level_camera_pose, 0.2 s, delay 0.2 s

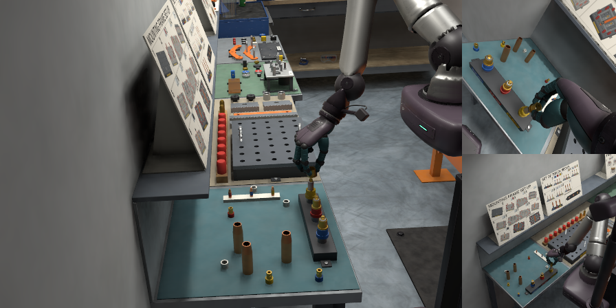R 181 624 1142, 0 100 0, -94 0 -35, 12, tips 15 32 124, 24 59 126, 6 60 125, -10 42 56, -22 42 51. Base. Camera 753, -3 45 89, 100 6 0
R545656536500600500406500465012t500500500i500500500m500500500r500500500l500500500 B500500500

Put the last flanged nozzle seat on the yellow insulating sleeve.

R545657536500600500406500465000t502514496i499492498m500494497r499500501l500500501
